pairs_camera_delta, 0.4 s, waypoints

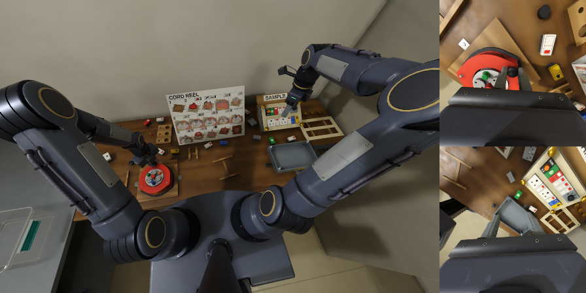R 297 -161 639, 0 50 87, 58 -70 40, 58. L -345 87 770, 0 50 87, 56 -72 41, 23. Base. Camera 1589, 0 -50 -87

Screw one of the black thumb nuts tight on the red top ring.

R: position x=+0 y=+0 z=+0 | L: position x=-1 y=+0 z=+0 rotation rx=+0.4 ry=+24.1 rz=+42.0 grip=-12 | base forward=+0 left=+0 turn_left=+0.0
